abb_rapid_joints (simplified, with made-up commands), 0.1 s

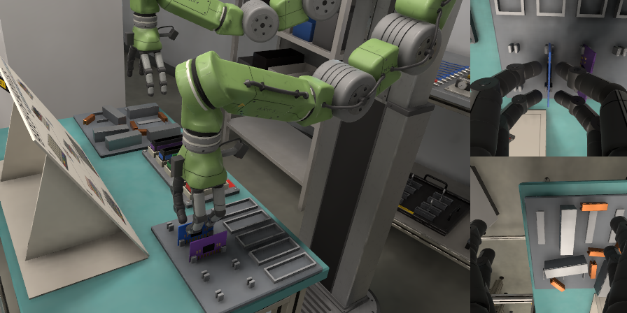R joints 20 -22 77 56 122 145 12, 451 -334 97, 0 0 -100, 0 100 0, 126, tips 18 -74 147, 18 74 147, -18 74 147, -18 -74 147. L joints 1 16 36 56 129 136 37, 586 207 59, 0 0 -100, 2 100 0, 13, tips 18 14 146, 18 -15 147, -18 -15 147, -18 15 147. Torso joints 787. Base. Camera 890 718 542, -51 -70 -51, -84 54 10
T_ROB_R: MoveAbsJ [20.3,-22.0,77.3,56.1,122.0,145.3,11.8], v10, fine, tool0;
T_ROB_R: g_MoveTo 126.1;
T_ROB_R: Set_thumb [18.4,-73.8,146.7];
T_ROB_R: Set_index [18.4,73.7,146.7];
T_ROB_R: Set_middle [-18.4,73.7,146.7];
T_ROB_R: Set_ring [-18.4,-73.7,146.7];
T_ROB_L: MoveAbsJ [1.1,15.9,35.7,55.7,128.8,136.2,36.8], v10, fine, tool0;
T_ROB_L: g_MoveTo 12.9;
T_ROB_L: Set_thumb [18.5,14.2,146.4];
T_ROB_L: Set_index [18.4,-14.8,146.8];
T_ROB_L: Set_middle [-18.4,-14.7,147.0];
T_ROB_L: Set_ring [-18.4,14.8,146.5];
Set_torso [787.5];
Set_base [0.0,0.0,0.0];

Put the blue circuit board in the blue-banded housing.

T_ROB_L: MoveAbsJ [1.1,15.6,35.5,56.1,129.1,135.8,37.1], v30, fine, tool0;
T_ROB_L: Set_thumb [18.5,14.0,146.4];
T_ROB_L: Set_index [18.4,-14.3,146.4];
T_ROB_L: Set_middle [-18.4,-14.6,147.0];
Set_base [-0.1,0.1,0.0];
